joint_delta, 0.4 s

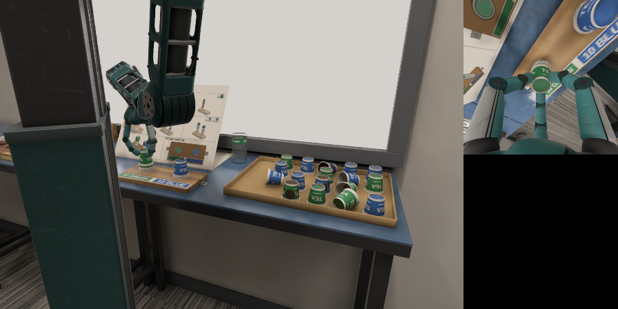R joints -110 9 97 -33 -80 -128, 4 395 82, 1 3 -100, -56 -83 -3, 30, tips 0 -22 152, 21 12 152, -20 12 152. Torso joints 745. Base. Camera -27 -532 356, 31 90 -31, 94 -33 -1

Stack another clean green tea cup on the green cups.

R500499490499510507503t500499500i501500500m499500500 B500500500
